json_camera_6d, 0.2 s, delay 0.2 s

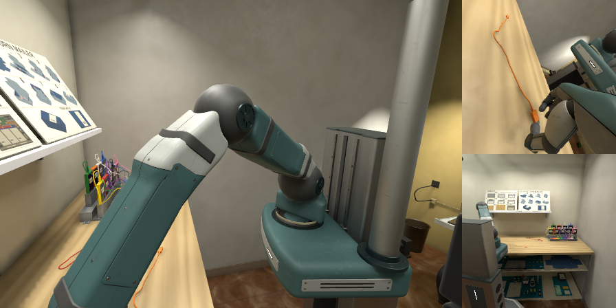R -121 408 370, 8 99 14, 56 -16 81, 16, tips 17 25 106, 17 68 108, 7 43 74. Base. Camera 501, 3 -98 -20
{"arm": {"position": [-0.121, 0.408, 0.370], "rotation": [-0.821, -0.014, 0.570, 0.565, -0.155, 0.810], "gripper": 0.016, "thumb": [0.017, 0.025, 0.106], "index": [0.017, 0.068, 0.108], "middle": [0.007, 0.043, 0.074]}, "base": [0.000, 0.000, 0.000]}

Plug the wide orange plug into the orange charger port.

{"arm": {"position": [-0.109, 0.424, 0.386], "rotation": [-0.811, -0.042, 0.584, 0.583, -0.149, 0.799], "gripper": 0.010, "thumb": [0.017, 0.029, 0.106], "index": [0.017, 0.064, 0.107], "middle": [0.006, 0.043, 0.074]}, "base": [0.000, 0.000, 0.000]}
